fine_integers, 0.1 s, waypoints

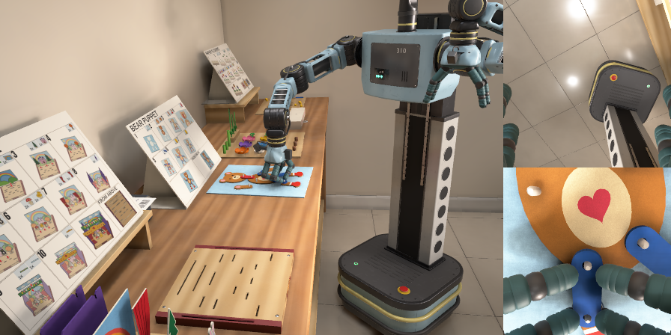R 574 -91 786, 0 -1 -100, -95 -31 0, 10, tips 19 -13 109, 19 13 109, -19 13 109, -19 -13 110. L 342 356 1086, 0 0 -100, 24 -97 0, 112, tips 19 66 131, 19 -66 131, -19 -66 131, -19 66 131. Base. Camera 1361 901 1343, -53 -77 -37, -81 59 -7
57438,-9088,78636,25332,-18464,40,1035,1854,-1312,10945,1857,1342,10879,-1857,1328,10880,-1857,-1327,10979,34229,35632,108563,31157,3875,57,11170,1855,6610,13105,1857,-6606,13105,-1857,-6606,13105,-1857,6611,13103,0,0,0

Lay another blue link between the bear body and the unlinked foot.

57410,-9122,78291,25477,-18391,-33,0,1853,-1081,10791,1857,1020,10685,-1857,1128,10780,-1857,-1115,10864,34229,35620,108567,31164,3876,63,11170,1855,6610,13104,1857,-6606,13105,-1857,-6606,13105,-1857,6614,13101,58,52,1
